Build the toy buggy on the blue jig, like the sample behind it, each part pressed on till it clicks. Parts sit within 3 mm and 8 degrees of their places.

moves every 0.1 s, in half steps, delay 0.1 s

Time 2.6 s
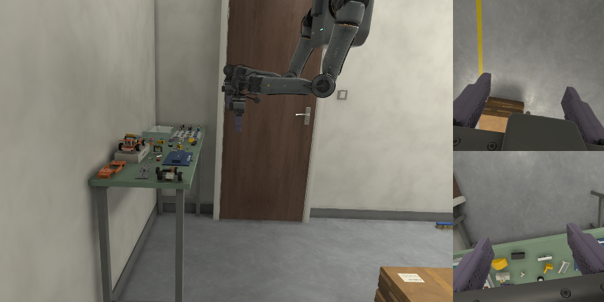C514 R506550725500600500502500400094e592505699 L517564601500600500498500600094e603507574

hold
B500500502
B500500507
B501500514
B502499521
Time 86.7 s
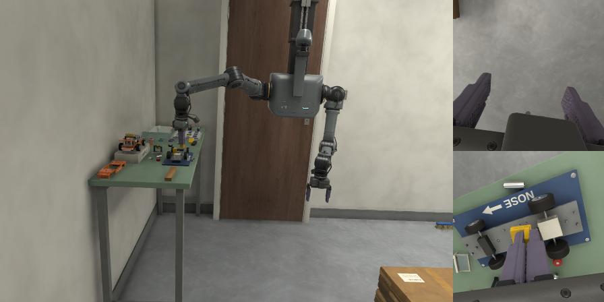C514 R444595647500599511493511401005e510505669 L633663634500600500400500505094e667607719

R496536508502478498500e500528494
R498536502e500522496
R500524500
hold
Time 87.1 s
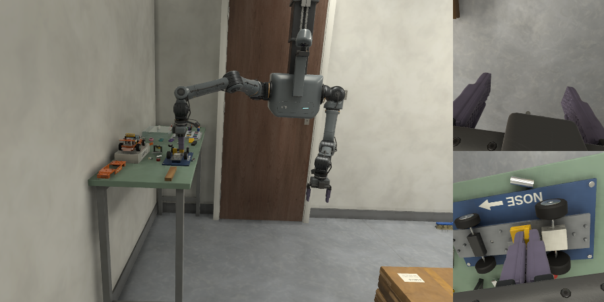C514 R444602648500599511503511401005e510510668 L633663634500600500400500505094e667607719

hold
R500502500498500500500
R498506500
R498508500498502500500
R500508500
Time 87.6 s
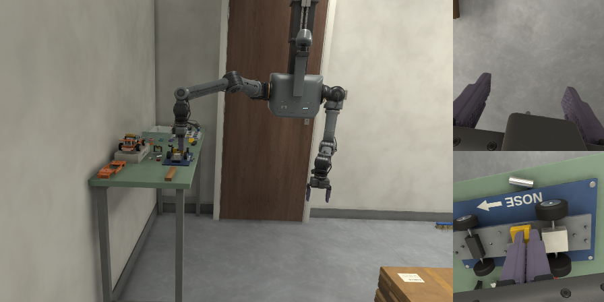C514 R444603648500599510503510401005e509511668 L633663634500600500400500505094e667607719

R500510500
R500510500
R500506500
hold
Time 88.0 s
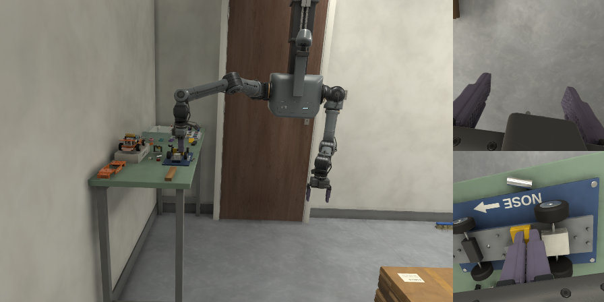C514 R444605648500599510502510401005e509511668 L633663634500600500400500505094e667607719

hold
R500510502
R500518504
R502522504498500500500
R502526506
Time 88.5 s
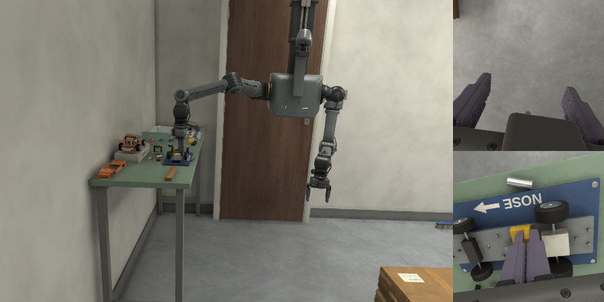C514 R444605648500599510502510401005e510512668 L633663634500600500400500505094e667607719

R502528506
R502530506
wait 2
R500520504
R500512502
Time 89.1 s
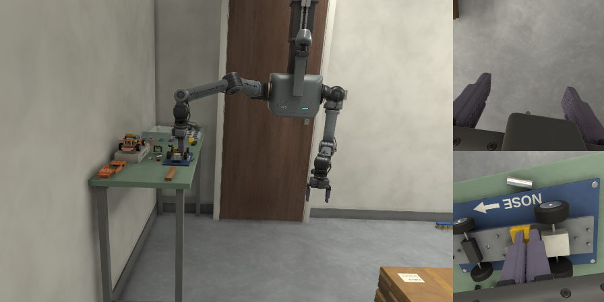C514 R444605648500599510502510401005e510512668 L633664634500600500400500505094e667607719

R500506502
R500500500500500500510
R498500500500500500506
hold
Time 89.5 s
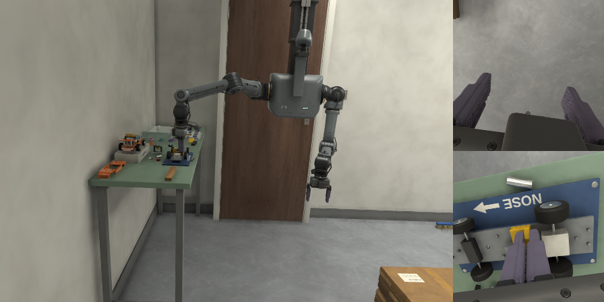C514 R444605648500600510502510401005e509512668 L633663634500600500400500505094e667607719

hold
hold
hold
R502496498
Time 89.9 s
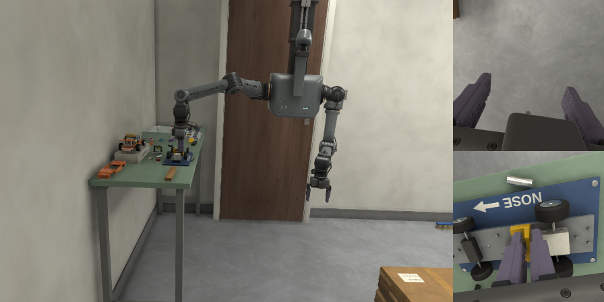C514 R444605648500600510502510401011e509512668 L633663634500600500400500505094e667607719

R502474498
R500452504
R498450536502504498500e504454508
R499460572502508494540e499452512
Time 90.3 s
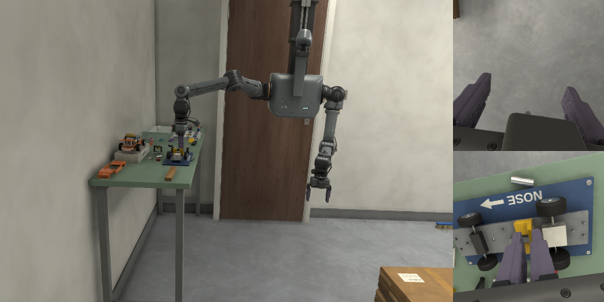C514 R444597651501599510501510401011e511505669 L633663634500600500400500505094e667607719

R501478598502510490540e497466512
R499494610502510490540e487472517
R501500614502510490540e481472521
R502502616504510490540e475484521
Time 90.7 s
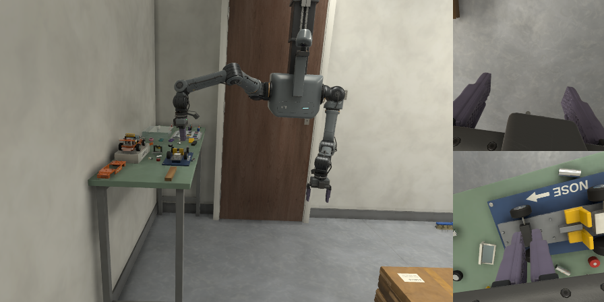C514 R444594675509599510494511401021e508498673 L633663634500600500400500505094e667607719

R499504614504510490540e469498521
R497502614504512492528e463488530
R499502614504512492500e458482538
R499504612504510490500
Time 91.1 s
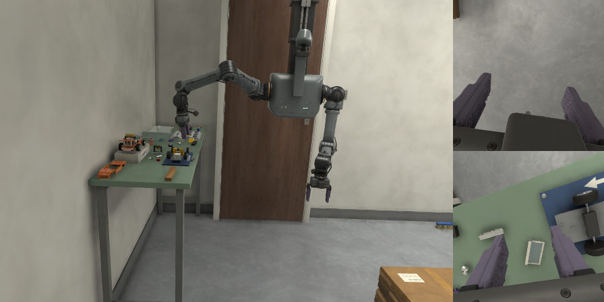C514 R444595700517598511486513402063e500495679 L633663634500600500400500505094e667607719

R499504614504510490500
R499502614504510490500
R499504610504510492500e452510544
R499508602504510492500e456494552
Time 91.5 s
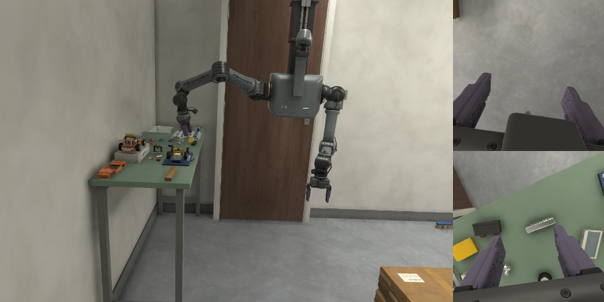C514 R444595726525596511480517403063e490498688 L633663634500600500400500505094e667607719

R502514588504508492500e460498550
R503518572504506494500e468512538
R506526546
R507532522502502500500
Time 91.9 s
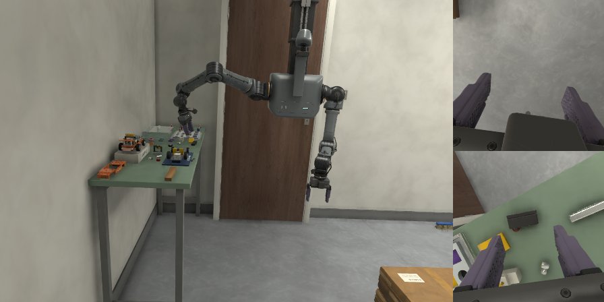C514 R445600742529595512476519405063e482499697 L633663635500600500400500505094e667607719

R506522508
R502508502500500500500
hold
hold
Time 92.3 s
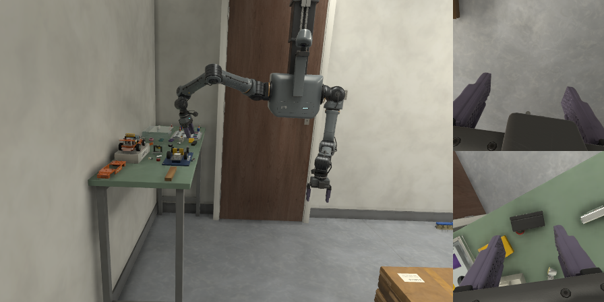C514 R446603743530595512476520405063e482501697 L633663634500600500400500505094e667607719

R504514502
R510530504
R514536505
R512536505500498500500
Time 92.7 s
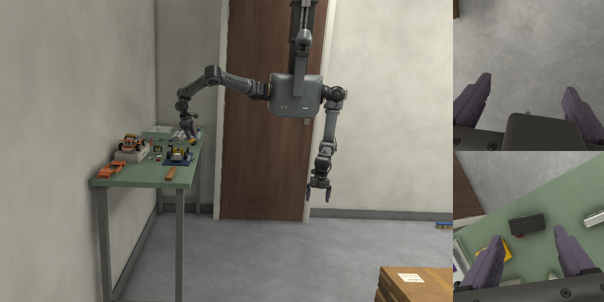C514 R448608743530595512476520405063e481504697 L633663634500600500400500505094e667607719

R510532506
R510528504
R508522504
R504516502
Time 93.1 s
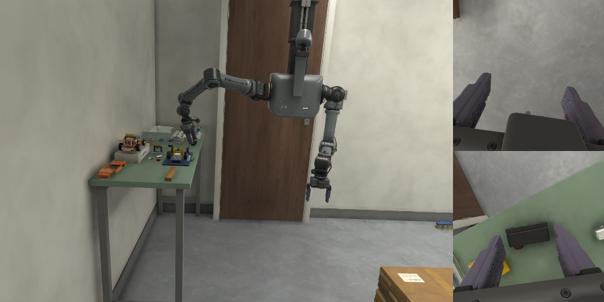C514 R450614744530595512477520405063e480507697 L633663634500600500400500505094e667607719

R502508500
R500502500
hold
R500500500500500500460
R500500500500500500460
R500500500500500500460
hold
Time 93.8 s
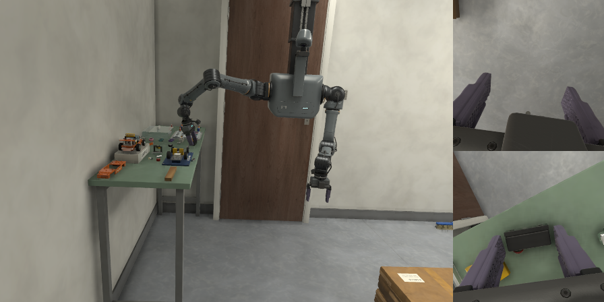C514 R451615744530595512477520405063e480508697 L633663634500600500400500505094e667607719

R500500500500500500460
R500500500500500500490
R500500500500500500490
R500500500500500500490
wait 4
R500482500
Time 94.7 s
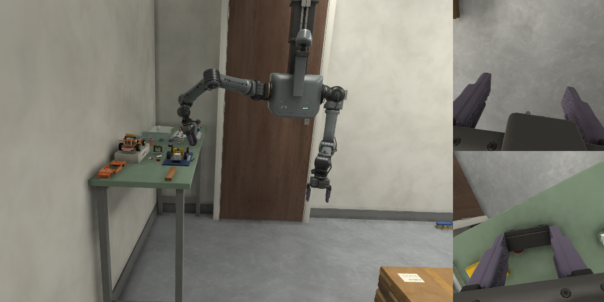C514 R451615744530595512477520405053e480508697 L633663634500600500400500505094e667607719

R500460500502500502500
R500446498506502510500
R500444498513506521500
R502464496522508535500
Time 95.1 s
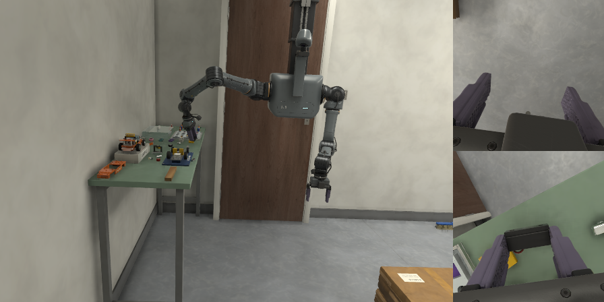C514 R450605744521596517473522406053e487503689 L633663634500600500400500505094e667607719

R502486496530510545500e594506405
R504498496530510551500e604524407
R504502496529510555500
R502502498529510555500
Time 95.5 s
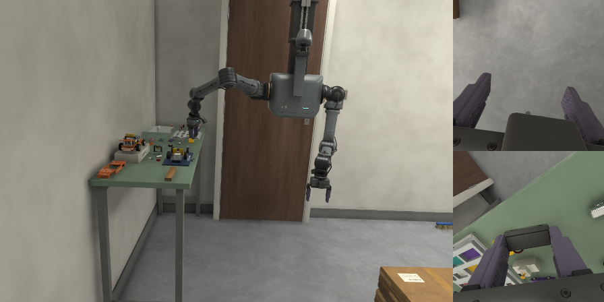C514 R451603743487592538455529415053e509508669 L633663634500600500400500505094e667607719

R502502496527508555500e615564440
R502500494525508557500
R504498494523508557500
R506498494523506557500
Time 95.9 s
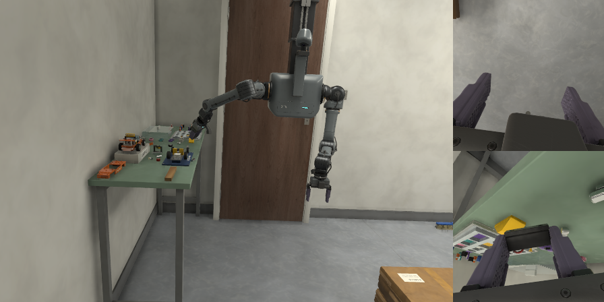C514 R451603742455570556439522424053e535525658 L633663634500600500400500505094e667607718

R506500494521504557500
R506504494519502555500e599590511
R506508492516502549500
R504520494512502539500
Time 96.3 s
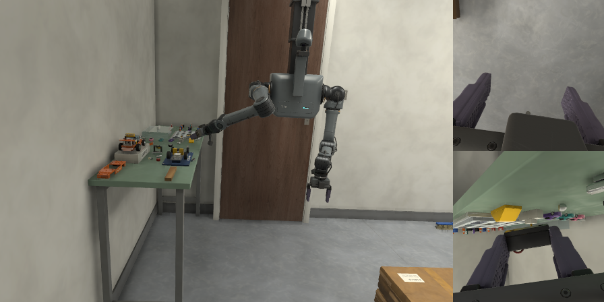C514 R453604740434538565431506428053e557545659 L633663634500600500400500505094e667607719

R502534496507500530500
R500538498505500516500
R500534500
R500518500
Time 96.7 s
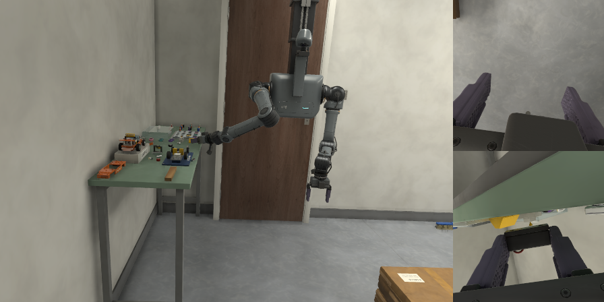C514 R453611740430525567431500428053e561555663 L633663634500600500400500505094e667607719

hold
R500500500
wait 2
R500504498
R500510498
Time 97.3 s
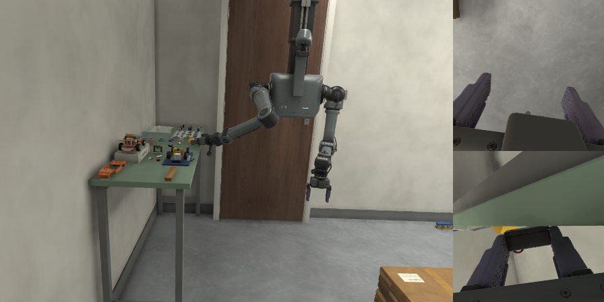C514 R453612740430526567431500428053e561556663 L633663634500600500400500505094e667607719

R500512500
R500510502
R500506500
R498504500
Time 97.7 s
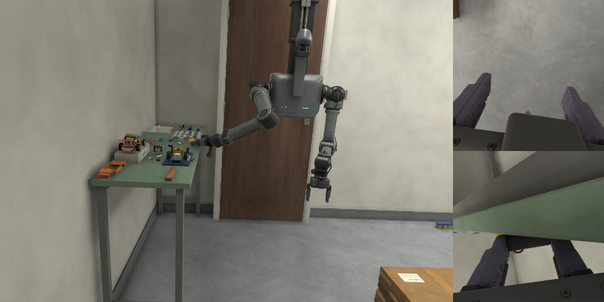C514 R453614740430526567431500428053e561557664 L633663634500600500400500505094e667607719

hold
R500502500
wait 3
R500500500500500500510
R500500500500500500509
hold
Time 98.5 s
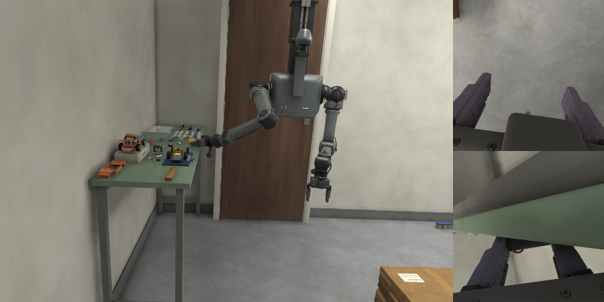C514 R453615740430525567431500428053e561557664 L633663634500600500400500505094e667607719

hold
hold
hold
R502498498
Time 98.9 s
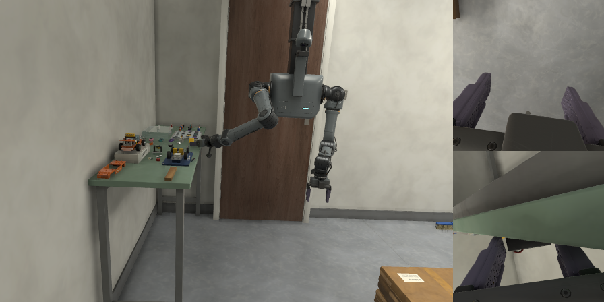C514 R453615740430525567431500428062e561557664 L633663634500600500400500505094e667607719

R515490483498500500500
R531484471492502502500
R529482473476508509500
R515480485459514516503e493438478
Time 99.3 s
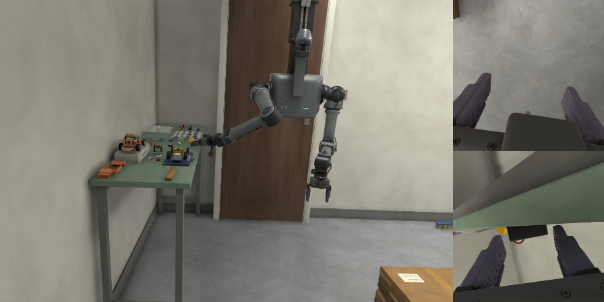C514 R458612735431529566429491430062e565551662 L634663634500600500400500505094e667607719

R504482496447518519500e473434477
R498486502445522519500e463436480
R496490506445524519500
R494492504445526517500
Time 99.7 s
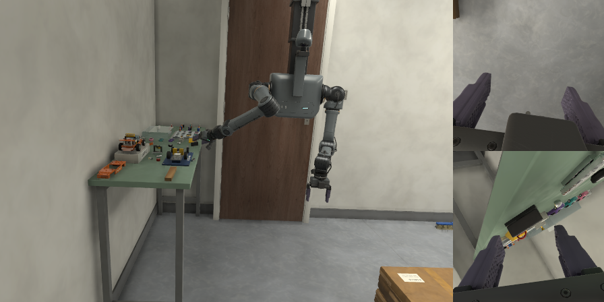C514 R458608735436546561424455454065e558537658 L633663634500600500400500505094e667607719

R494492504447530517500
R494490506447534517500
R494492506449536514500e436432499
R494494506451536512500e430430505
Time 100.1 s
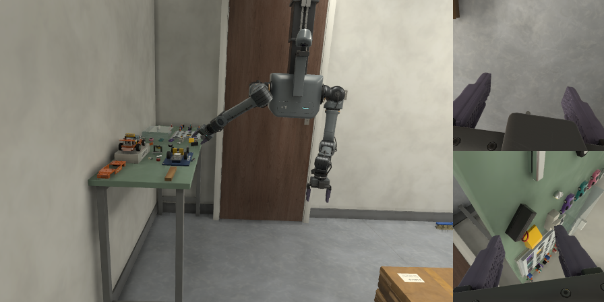C514 R457607736444562555425434497065e545523657 L633663634500600500400500505094e667607719

R494492504451538512500
R496492504452540510500
R496492504454542508500
R494492504456546508500
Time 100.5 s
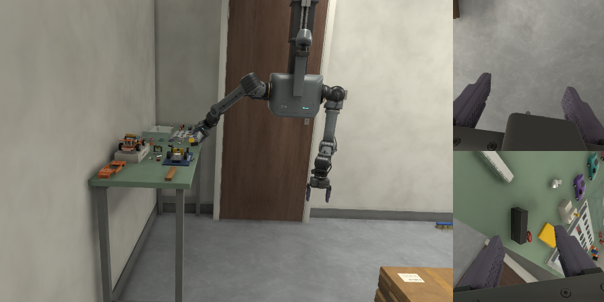C514 R456605737453576545437436543065e530507661 L633663634500600500400500505094e667607719

R494492504458548506500e432430539
R496492504458548506500e434430547
R496490504460548504500
R496490504462550502500
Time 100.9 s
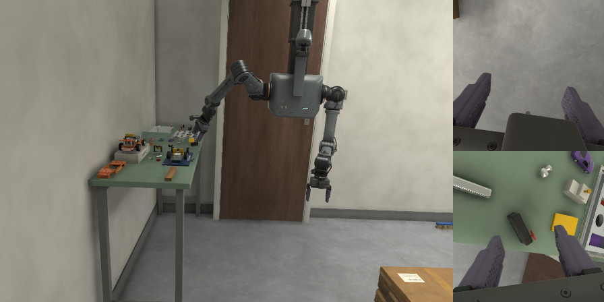C514 R455603738464587534464454581065e516493671 L633663634500600500400500505094e667607719

R496492504464552500500
R496492504466554498500
R496490504470556495500
R496490504470556493500
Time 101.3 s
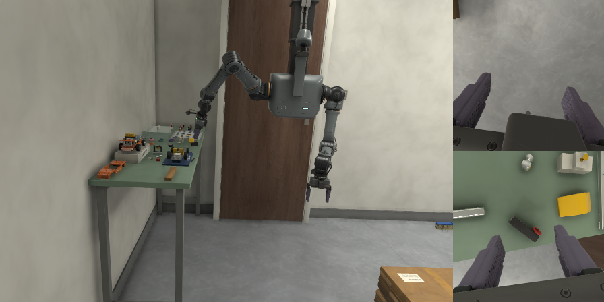C514 R454601739477595522502478597065e505482683 L633663634500600500400500505094e667607719

R496492502472556493500e459462564
R496492504476556491500e463466564
R496494504477556489500
R498498504479552489500
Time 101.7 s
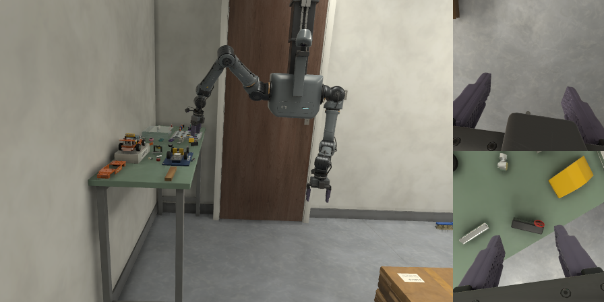C514 R453599740491599510543495590065e497475697 L633663634500600500400500505094e667607719

R498502502483546489500
R498508500487540489500
R498520500492526492500
R500530502496512496500
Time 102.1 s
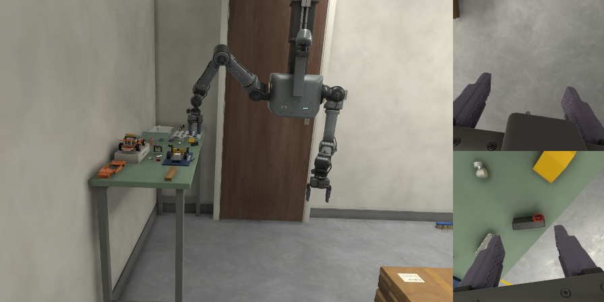C514 R453601740500600501568500574065e491475706 L633663634500600500400500505094e667607719

R500520500498504500500
R500506500
hold
R500500500
R500502500
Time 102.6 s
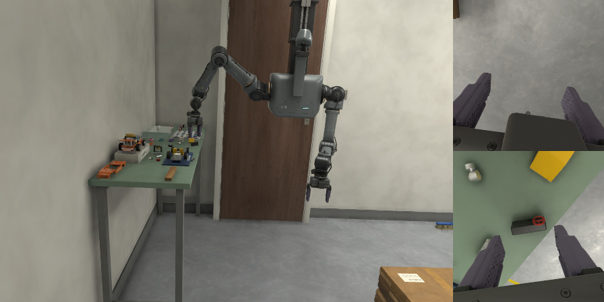C514 R453604740500600500569500572065e489476707 L633663634500600500400500505094e667607719

R500516500
R500532500
R502538498
R502538498
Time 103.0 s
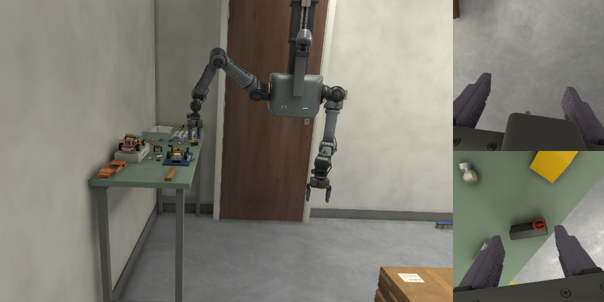C514 R453610740500600500569500573065e486480708 L633663634500600500400500505094e667607719

R500534500500498500500
R500530500
R500524500
R500518500
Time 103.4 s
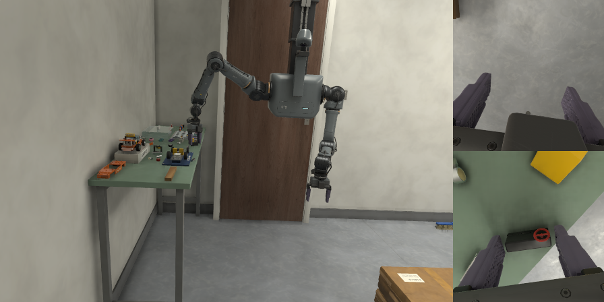C514 R453617740500600500568500573065e483485709 L633663634500600500400500505094e667607719

hold
R500502500
R500500500500500500460
R500500500500500500460
R500500500500500500460
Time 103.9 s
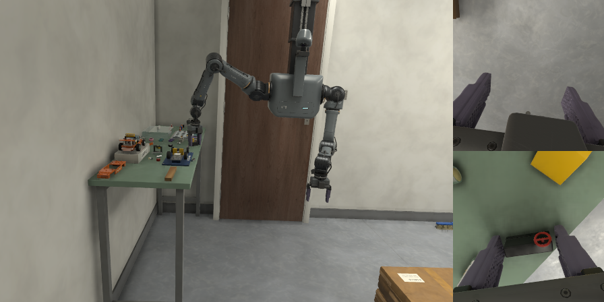C514 R453618740500600500568500573065e482485709 L633663634500600500400500505094e667607719

R500500500500500500460
R500500500500500500490
R500500500500500500490
R500500500500500500490
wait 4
R500480500
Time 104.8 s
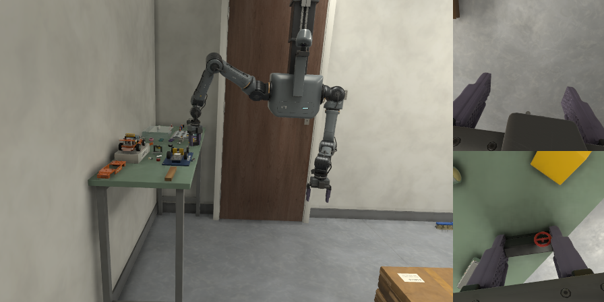C514 R453618740500600500568500573053e482485709 L633663634500600500400500505094e667607719

R500458498
R497440486500490500500
R497430472500478498500e545452480
R492434452500462498500
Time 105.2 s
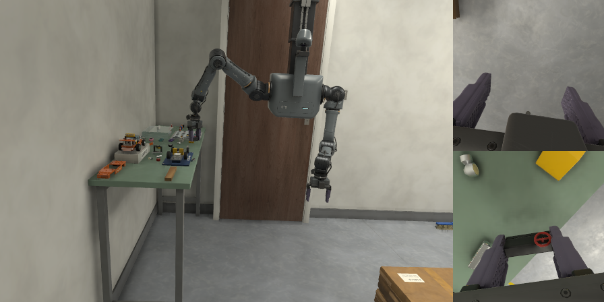C514 R452606737500600500562500579053e489477706 L633663634500600500400500505094e667607719

R489448436500446500500
R489466428500438500500
R488480424500436500500
R488488424500436500500
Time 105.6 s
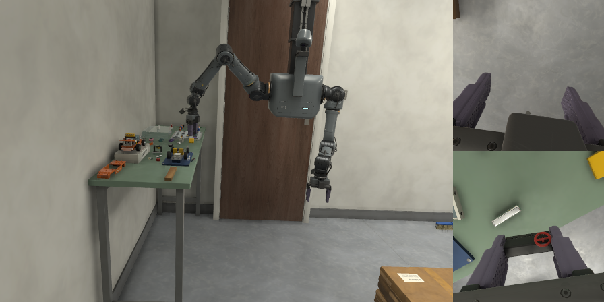C514 R450597722500600500521500598053e498474697 L633663634500600500400500505094e667607719

R488492424500436500500
R488494426500438500500
R488494424498438500500
R488494424498438500500e515510477
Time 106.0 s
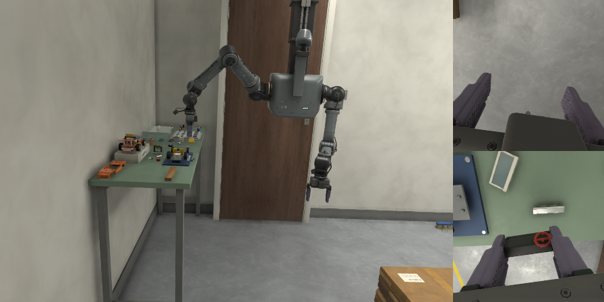C514 R447595705500600500472500596053e504477689 L633663634500600500400500505094e667607719

R488494426500438500500
R488494426500438500500
R488494424498436500500
R488494426498436500500
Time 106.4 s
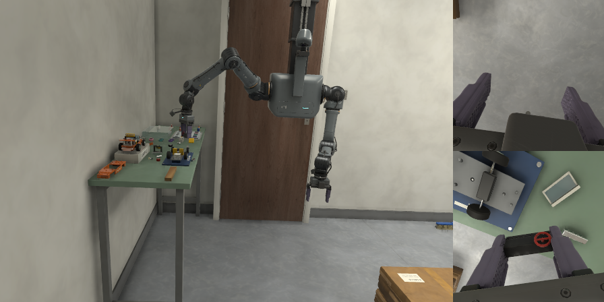C514 R444594688500600500430500571053e507481683 L633663634500600500400500505094e667607719

R488496426500438500500
R488500426500438500500
R488506426498438500500
R489516432498442500500
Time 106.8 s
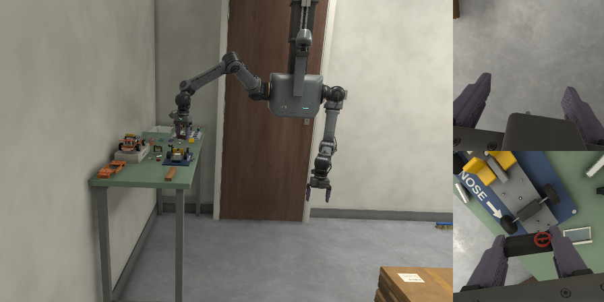C514 R441594671500600500405500530053e508487678 L633663634500600500400500505094e667607719

R489526438500448500500
R492540452500462500500
R497548470498474500500e488536493
R497546486
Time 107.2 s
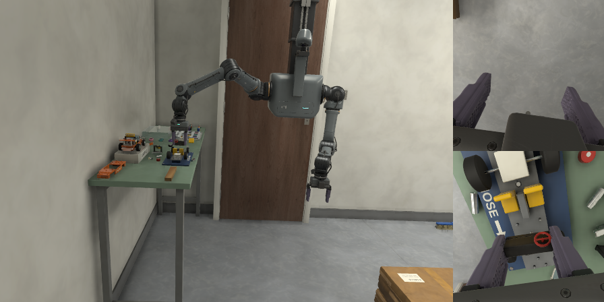C514 R440602661501600500400501499053e505496675 L633663634500600500400500505094e667607719

R498536496500496502500
R500520500
hold
R500500500
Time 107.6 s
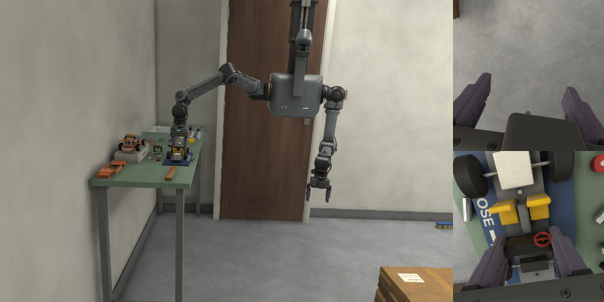C514 R439607660500600500400500497053e504500674 L633663634500600500400500505094e667607719

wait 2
R500502500
R498506500
R498508500
R500510500
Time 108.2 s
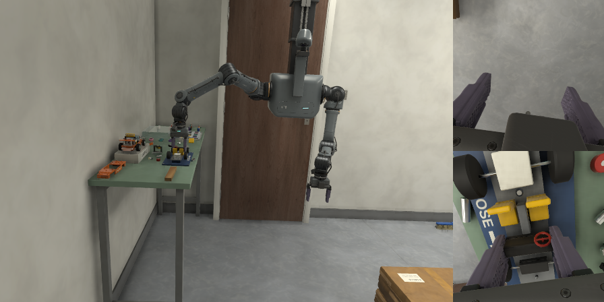C514 R439608660500600500400500497053e504501674 L633663634500600500400500505094e667607719

R500510502
R500510502
R500512502
hold
R500512502500500500500
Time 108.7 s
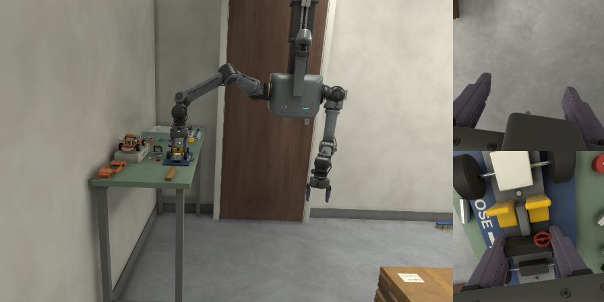C514 R439609660500600500400500497053e503501675 L633663634500600500400500505094e667607719

hold
hold
R502502502
R502496502
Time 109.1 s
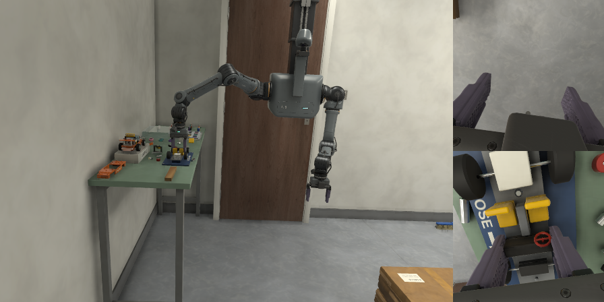C514 R439609660501600500400501497053e503501675 L633664634500600500400500505094e667607719

hold
hold
R500504500
R500508500
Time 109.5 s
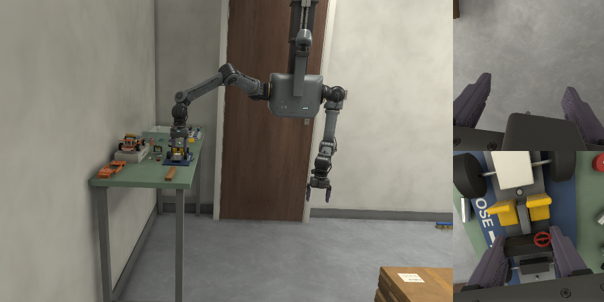C514 R439609660500600500400500497053e504501674 L633663634500600500400500505094e667607719

R500508500
R500508500
hold
hold
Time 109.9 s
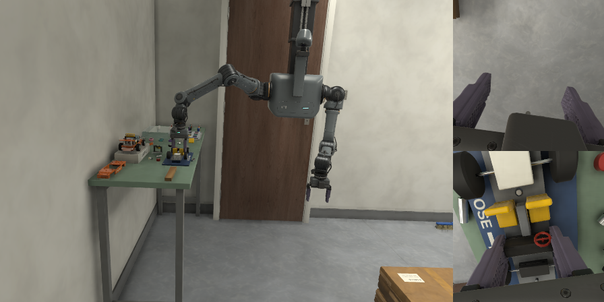C514 R439610661500600500400500497053e503502674 L633663634500600500400500505094e667607719

hold
R502510502502502500500
R502518504
R502524506
R504528508
